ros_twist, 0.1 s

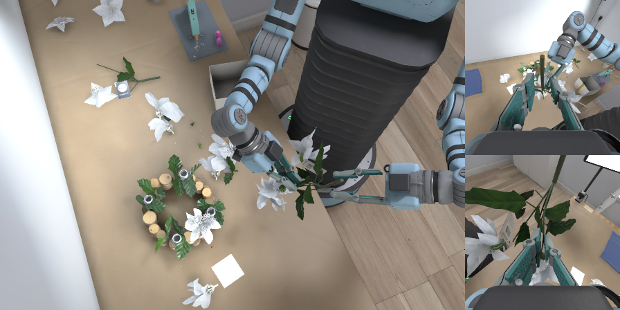R 526 -65 298, 10 73 -67, 99 -1 13, 5. L 534 33 418, 17 -87 -47, -95 -28 18, 30. Camera 869 -62 1230, -35 -16 -92, -39 92 -1

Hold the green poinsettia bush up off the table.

right_twist: {linear: {x: 0.001, y: -0.060, z: -0.002}, angular: {x: 0.00, y: 0.00, z: 0.00}}
right_gripper: {position: 0.004}
left_twist: {linear: {x: 0.010, y: -0.109, z: -0.027}, angular: {x: 0.00, y: 0.00, z: 0.00}}
left_gripper: {position: 0.027}
